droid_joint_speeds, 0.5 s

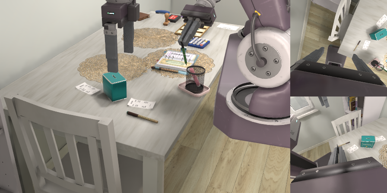R joints 63 52 101 38 78 -156, 309 -325 217, 26 80 -54, 94 -35 -6, 7. L joints -23 23 99 0 58 23, 405 40 303, 0 0 -100, 0 -100 0, 110. Torso joints 595. Camera 122 825 676, 23 -83 -51, -96 -27 0

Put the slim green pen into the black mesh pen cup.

[0.18, 0.26, -0.49, -0.20, 0.36, -0.11, 1.00, 0.00, 0.00, 0.00, 0.00, 0.00, 0.00, 0.00, 0.000]
